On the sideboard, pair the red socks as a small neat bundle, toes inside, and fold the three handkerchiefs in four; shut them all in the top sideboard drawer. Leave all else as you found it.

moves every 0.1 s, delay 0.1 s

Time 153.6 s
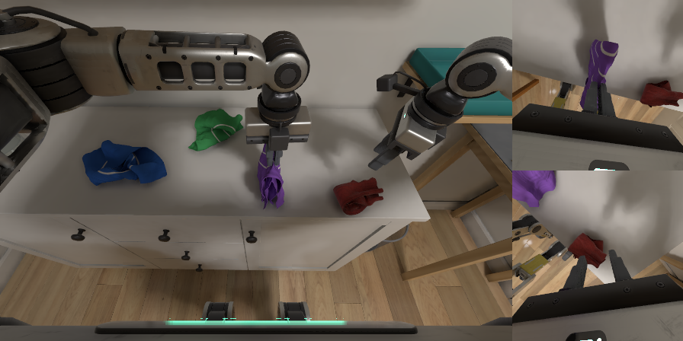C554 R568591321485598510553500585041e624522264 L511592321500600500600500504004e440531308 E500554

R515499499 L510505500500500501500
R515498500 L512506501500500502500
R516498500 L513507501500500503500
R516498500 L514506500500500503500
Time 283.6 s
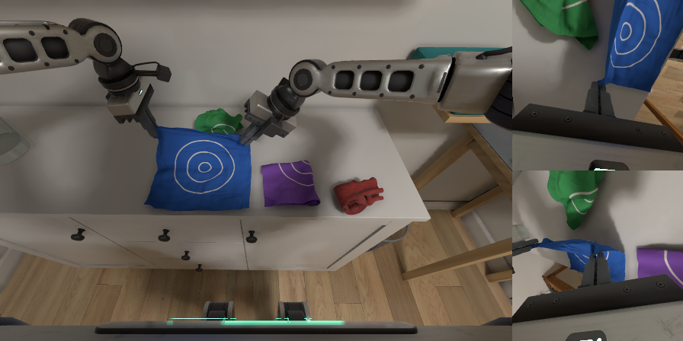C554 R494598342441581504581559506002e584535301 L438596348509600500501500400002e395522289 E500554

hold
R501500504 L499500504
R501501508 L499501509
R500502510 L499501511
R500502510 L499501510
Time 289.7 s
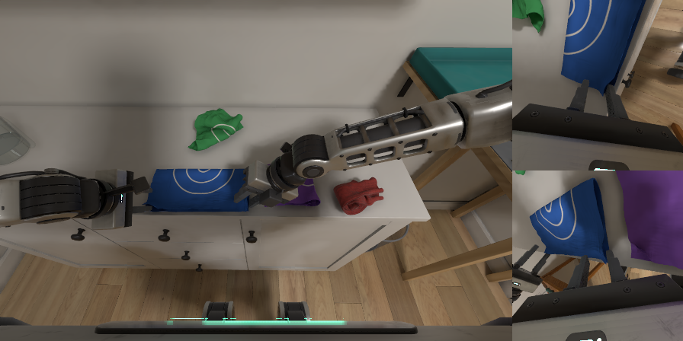C554 R494615309443582503582558498032e589538299 L435616311513588546504545411032e374533254 E500554

R506491501501499498500 L499492499496496499500
R509486501502497497500 L499487500493493498500
R510483502502497496500 L499484500491492497500
R510483502502497496505e505481499 L500485499491491497505
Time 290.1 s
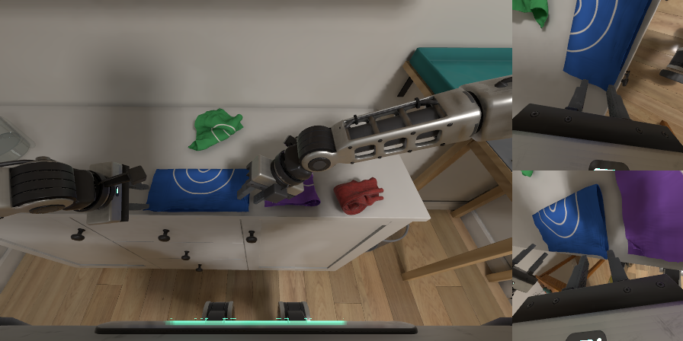C554 R497611309445583504583555501035e591535298 L435611311512591540511539409035e373532253 E500554

R510483502502496496500e504480499 L500485500491491497500
R510485501501497496500 L500486500491492497500
R506491500501498497500 L500491500494495498500
R502497500 L500497500498498500500
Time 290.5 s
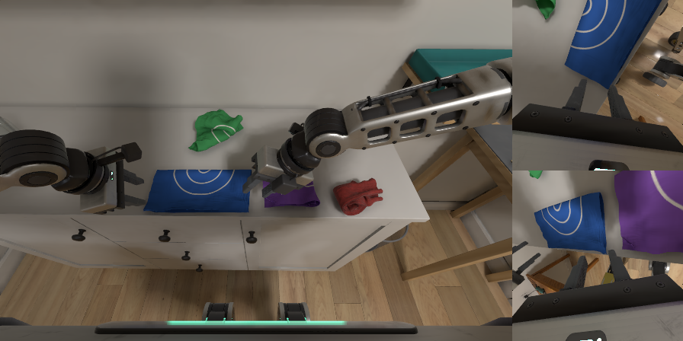C554 R501605310450586503586550506040e593528297 L435606310512595529524526406040e374530254 E500554

hold
hold
R505497502502496500500 L504500501498494499500
R510493504505492499500 L509499502496487498500
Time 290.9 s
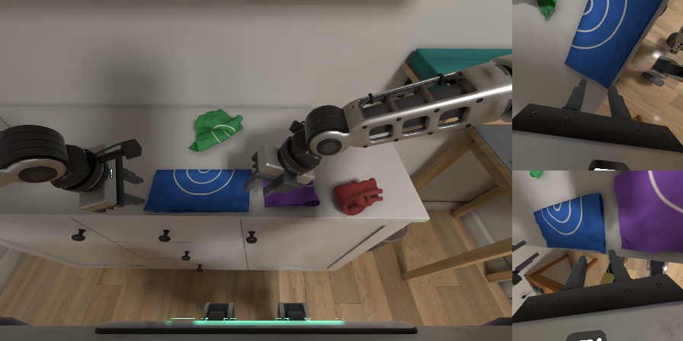C554 R501604310450587503587549507040e593527297 L435606310511595529526525407040e374530254 E500554

R512492505507490498500 L511499503495485498500
R512493505507490498500 L511499503495485498497
R512493505507490498500 L510499503495485498497e507497520
R512492505507490499500 L510498503496485498500
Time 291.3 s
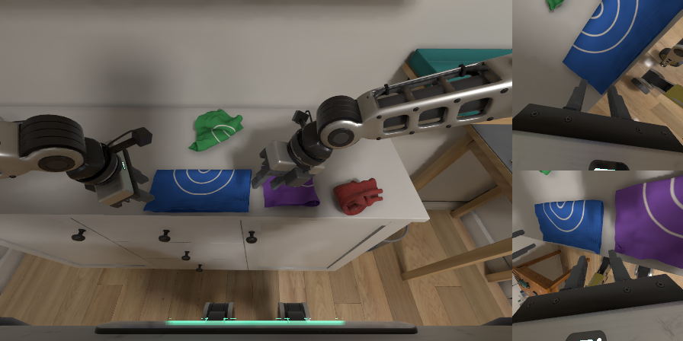C554 R506601312452587505586546524040e597524295 L440605312508597524546517413037e376530262 E500554

R512492504507491499500e509490493 L511498503496485498500
R511492505507491498500e508490494 L511499502495484498500
R511493505507490498500e507494494 L511499502495485498500
R512493505507490498500 L511499503495485498500
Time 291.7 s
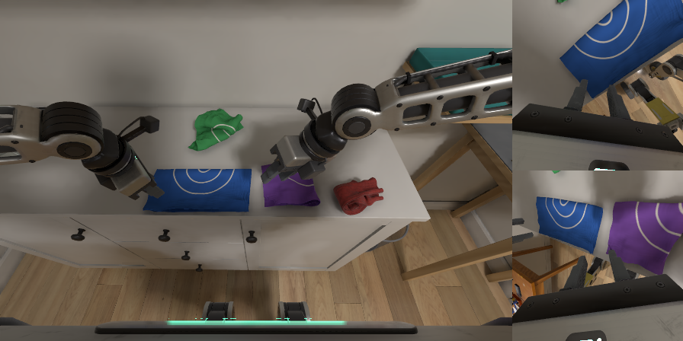C554 R511597314453588507582540541040e601520292 L444604313506598519566510425037e380528269 E500554

R512492504507490498500 L511498503495485498500
R511492504507490498500 L511499503495485498500
R509493505508489498500 L512503503496484499500
R508495505509487498500 L514506504497484500500
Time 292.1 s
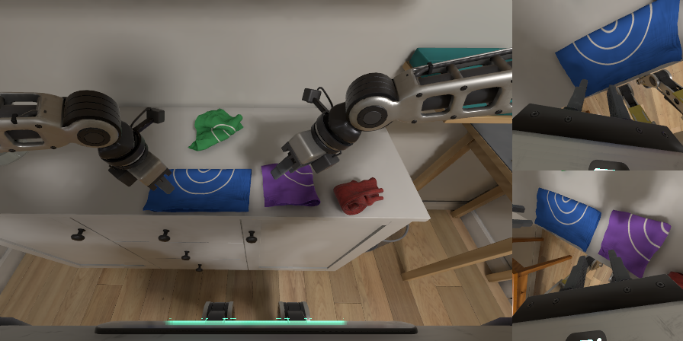C554 R516594315454588510575533557040e605518289 L449604314505599513581503441037e384528276 E500554

R507496505509486497500 L515507504496484500500
R507495504509486497500 L515507504496483500500
R507495504509486497500 L515507504496483500500
R507496504509486498500 L515508503496483500500
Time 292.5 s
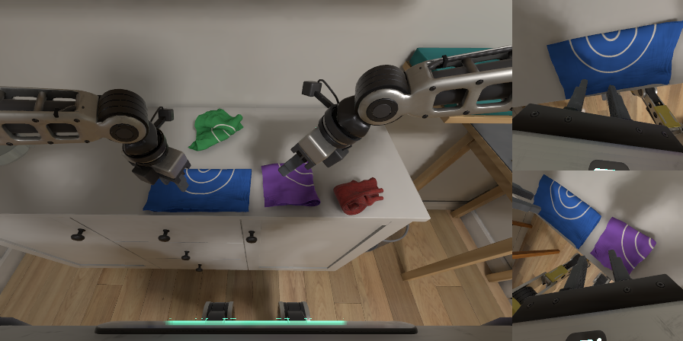C554 R520592317456589512563521575040e607517287 L455607316502600508593501463037e390530284 E500554

R507496505509486498500 L514507504497484500500
R507495505510487497500e504495495 L515507504497484500500
R507495505510487497500e503494495 L515507504496483500500e518503514
R507496504509487497500 L514508504496484500500
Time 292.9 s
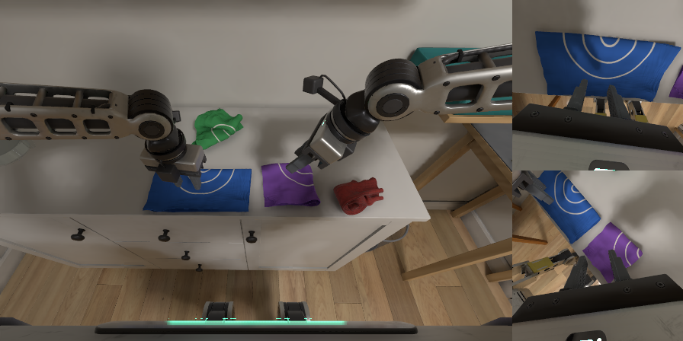C554 R523589319456588516546507588040e609516285 L462610317500600503599500487037e396533290 E500554

R505498503505492498500 L508509503498490500500
L503511501
L500513500
L500513500
